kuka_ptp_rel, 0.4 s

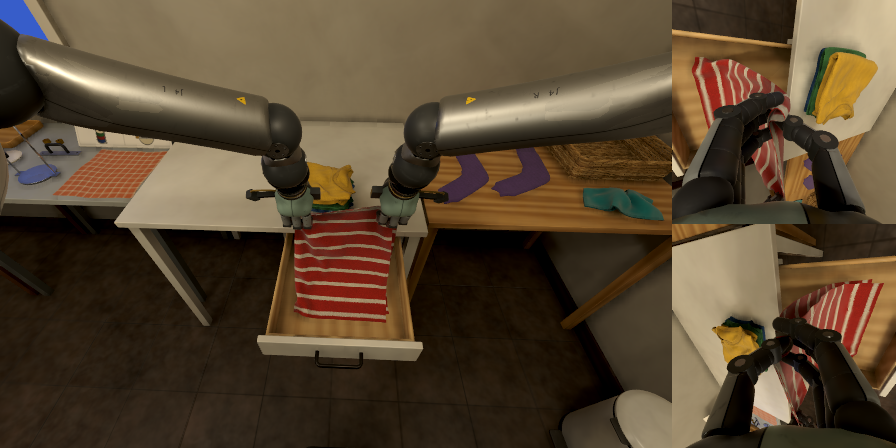R joints 114 21 -125 100 -54 -7 -13, 640 -109 1009, 43 2 -90, -90 0 -43, 0, tips 0 -2 145, 23 -3 143, 0 15 148, -23 0 145. L joints 114 19 -125 99 -56 -7 -11, 637 104 1006, 43 2 -90, 90 1 43, 0, tips 0 -3 143, 23 -9 145, 0 -20 148, -23 -14 145. Torso joints 782. Base. Head 2 47. Camera 136 3 1508, 68 2 -73, 3 -100 0

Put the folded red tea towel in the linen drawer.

R: PTP_REL {A1 -5.87, A2 -1.22, A3 1.18, A4 -7.91, A5 1.65, A6 -1.97, A7 -5.13}
L: PTP_REL {A1 -6.12, A2 -0.48, A3 1.58, A4 -7.91, A5 1.57, A6 -2.51, A7 -6.46}
L: GRIP(0.5)
